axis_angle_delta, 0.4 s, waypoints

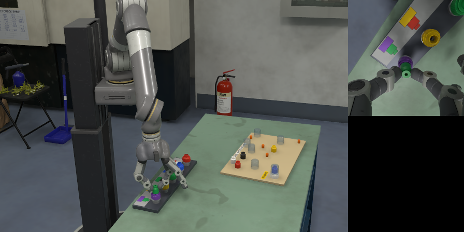R 283 -514 903, 2 1 -100, 92 39 2, 13, tips 0 -19 175, 30 96 176, 0 17 177, -30 96 176. Base. Camera 561 -1900 1718, -14 92 -37, 99 13 -3

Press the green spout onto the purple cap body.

position: 0.0 0.1 -1.2; rotation: -0.81 -0.58 0.11 0.1; gripper: 0.0; thumb: 0.0 2.3 -1.1; index: 0.0 -0.1 0.0; middle: 0.0 -3.3 -1.8; ring: 0.0 -0.1 0.1
base: 0.0 0.0 0.0
